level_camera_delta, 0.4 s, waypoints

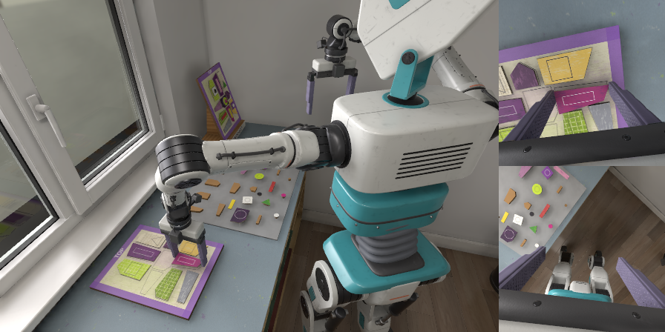R 259 439 935, 0 100 0, 98 0 20, 128. L -226 792 590, 0 100 0, 94 0 -35, 96. Base. Camera 1590, -2 59 81, 100 4 0

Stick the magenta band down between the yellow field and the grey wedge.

R500500500 L500512501500500500496 B500500500
